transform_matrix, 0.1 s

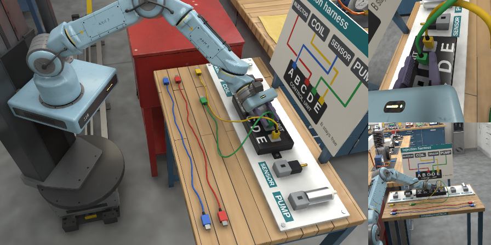R 814 -11 68, 70 -60 -39, -65 -76 -1, 33. Base. Camera 785 -687 744, -22 64 -73, 95 33 1
matrix: 0.286 -0.652 0.703 0.814 -0.260 -0.759 -0.598 -0.011 0.922 -0.012 -0.386 0.068; gripper: 0.033
base: 0.000 0.000 0.000

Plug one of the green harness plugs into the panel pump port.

matrix: 0.300 -0.561 0.771 0.815 -0.214 -0.828 -0.519 -0.012 0.930 -0.010 -0.368 0.070
